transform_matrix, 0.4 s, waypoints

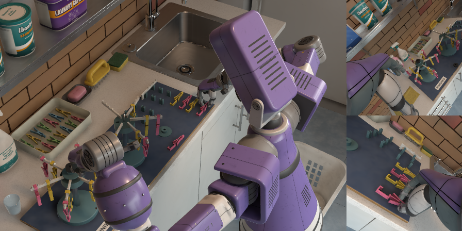R 389 -427 31, 1 0 -100, 100 -4 1, 7, tips 15 36 125, 23 59 126, 6 57 125, -10 40 63. L 329 399 449, 0 0 -100, -92 39 0, 90, tips 15 6 124, 23 -99 125, 6 -99 125, -10 -40 66. Base. Camera -263 1072 1477, 35 -65 -68, -88 -48 1
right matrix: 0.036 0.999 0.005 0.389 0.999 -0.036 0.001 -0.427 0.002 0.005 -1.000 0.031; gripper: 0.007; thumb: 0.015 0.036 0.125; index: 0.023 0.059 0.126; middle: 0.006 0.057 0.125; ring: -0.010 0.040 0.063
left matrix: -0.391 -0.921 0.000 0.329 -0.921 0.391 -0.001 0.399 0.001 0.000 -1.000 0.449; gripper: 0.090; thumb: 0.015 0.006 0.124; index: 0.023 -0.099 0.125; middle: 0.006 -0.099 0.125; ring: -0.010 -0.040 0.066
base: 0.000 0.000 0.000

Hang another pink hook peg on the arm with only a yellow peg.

right matrix: 0.037 0.999 0.006 0.389 0.999 -0.037 0.001 -0.427 0.001 0.006 -1.000 0.067; gripper: 0.000; thumb: 0.016 0.051 0.120; index: 0.023 0.050 0.123; middle: 0.006 0.051 0.123; ring: -0.010 0.040 0.059
left matrix: -0.391 -0.921 0.000 0.329 -0.921 0.391 -0.001 0.399 0.001 -0.001 -1.000 0.449; index: 0.024 -0.099 0.126; middle: 0.006 -0.100 0.126; ring: -0.010 -0.041 0.066
